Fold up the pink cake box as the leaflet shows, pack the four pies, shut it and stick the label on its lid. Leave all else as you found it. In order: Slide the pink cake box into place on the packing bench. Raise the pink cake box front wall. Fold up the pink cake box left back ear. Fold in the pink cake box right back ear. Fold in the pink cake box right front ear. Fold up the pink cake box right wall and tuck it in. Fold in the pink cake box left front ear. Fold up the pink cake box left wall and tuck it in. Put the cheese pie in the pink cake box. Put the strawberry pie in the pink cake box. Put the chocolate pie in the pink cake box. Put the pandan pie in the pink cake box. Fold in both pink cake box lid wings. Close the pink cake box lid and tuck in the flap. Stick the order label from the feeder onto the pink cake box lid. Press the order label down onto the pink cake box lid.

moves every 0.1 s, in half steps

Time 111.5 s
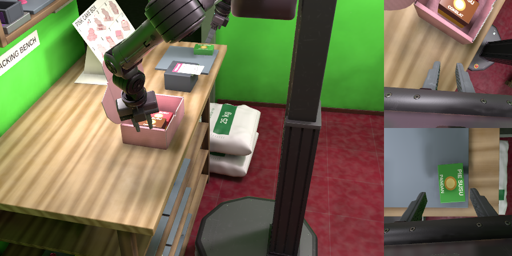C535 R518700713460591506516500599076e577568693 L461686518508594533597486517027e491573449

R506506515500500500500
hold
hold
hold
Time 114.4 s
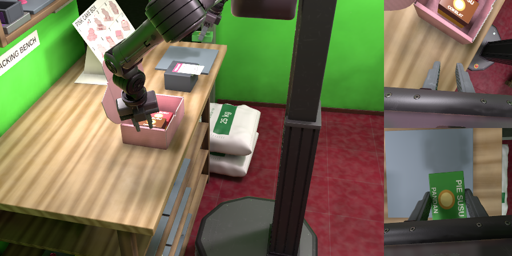C535 R508695708460591507518500598056e576568694 L461686518508594533597486517027e491573449

R463484410500502500500
R461498403
R462500400
R462500400
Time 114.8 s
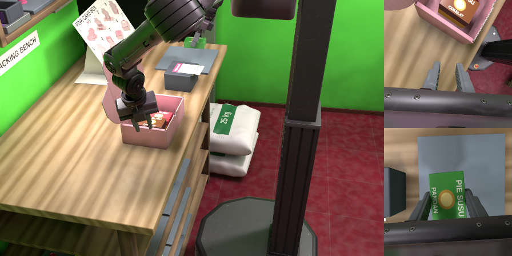C535 R499694686460592508518500598056e574570694 L461686518508594533597486517027e491573449

R464498400500502500500 L504498499
R466498399
R466498399499502502500
R466498399e448540497
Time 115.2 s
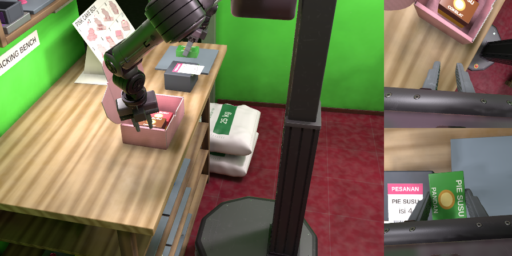C535 R491694664460591508520501598056e566578694 L461686518508594533597486517027e491573449

R467498401500502500500
R467498401
R470500398
R473498400500502500500
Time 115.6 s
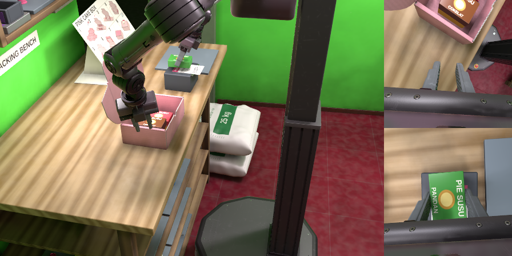C535 R484694642460591508521500598056e553588692 L461686518508594533597486517027e491573449

R473498400e426554469
R473498400e424554461
R471498400500502500500e430560452
R474500397e436564442
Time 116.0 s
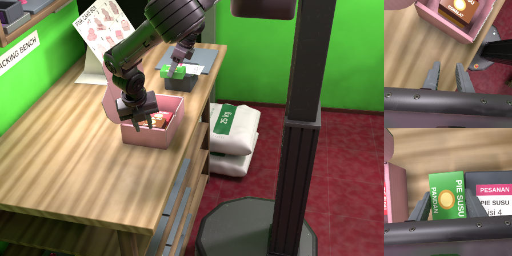C535 R477694619460591509523500597056e538601684 L461686517508594533597486517027e492572449

R475498399500502500500e442566432
R476498399e448566424
R476498399e454562417
R477498401500502500500e461558411
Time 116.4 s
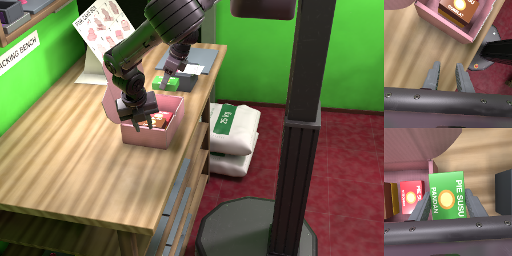C535 R471694596461591510523500597056e526615667 L461686517508594533597486517027e492572449

R477498401e466550405
R476498399e468540405
R478498406498502500500e471530410
R490498443
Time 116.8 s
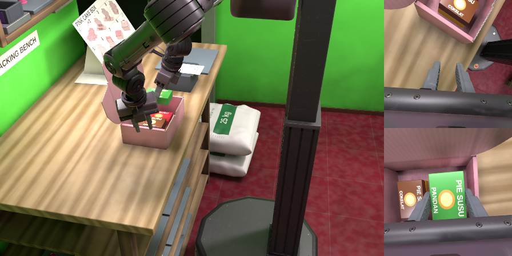C535 R466694575461592510525500597056e520625646 L461686517508594533597486517027e492573449

hold
R503498503
hold
hold
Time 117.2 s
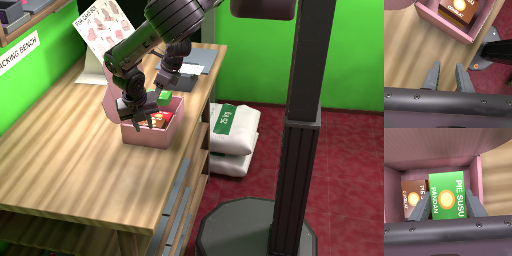C535 R466694575461592510525500597056e519625644 L461686518508594533597486517027e492573449

hold
hold
R504500501
hold
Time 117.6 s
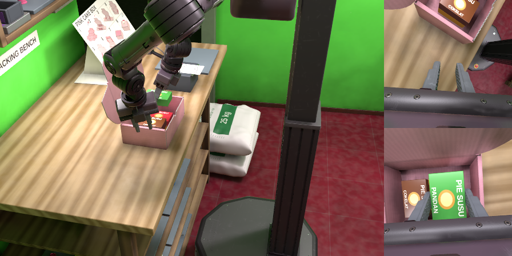C535 R466694575461592510525500597056e519625644 L461686517508594533597486517027e492573449

R503498503
hold
hold
R504544501
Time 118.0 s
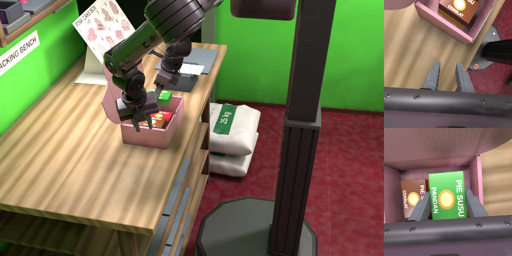C535 R466695575461592510525501597056e519625644 L461686517508594533597486517027e492573449

R504582501
R501570504
R501538504500500502511
R503516503
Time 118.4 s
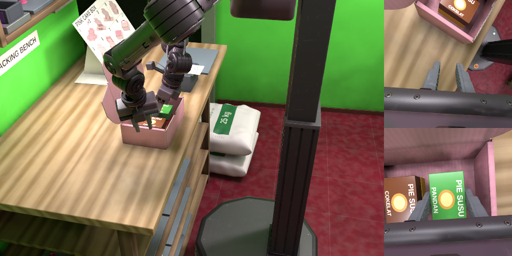C535 R466709575461591511525500597056e515622644 L461686517508594533597486517027e492573449

hold
hold
hold
hold
